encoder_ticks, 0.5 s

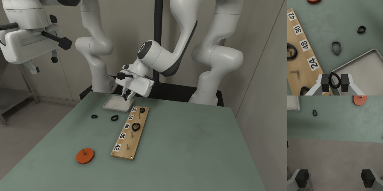R joints 2 -7 15 114 2 72 98, 558 -199 1154, 0 0 -100, 99 15 0, 80. L joints 30 -3 20 147 -110 18 -50, 359 -17 940, 64 -29 -71, -41 -91 0, 17. Camera 904 251 1327, -80 -27 -54, -31 95 -1
2073,1966,2217,3350,2072,2872,3158,80,2384,2015,2278,3725,798,2255,1484,17

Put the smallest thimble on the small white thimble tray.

2073,1965,2217,3351,2072,2871,3158,80,2449,2140,2342,3646,804,2343,1508,0
